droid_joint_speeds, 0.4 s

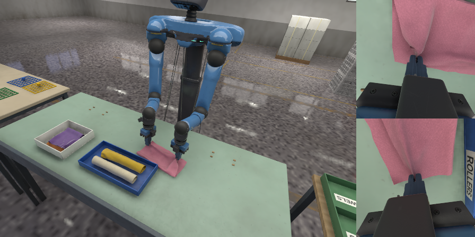R joints -25 17 92 -3 -106 -55, 508 -22 36, 8 -1 -100, 98 -17 8, 3. L joints -2 15 96 0 -111 -8, 520 200 38, 0 0 -100, -17 -99 0, 3. Torso joints 660. Base. Camera 1186 443 824, -76 -30 -58, -42 90 8

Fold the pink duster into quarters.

[-0.02, -0.06, -0.01, 0.05, -0.01, 0.05, 0.94, 0.01, -0.12, 0.04, 0.00, 0.07, -0.02, 0.94, 0.000, 0.000, 0.000, 0.000]
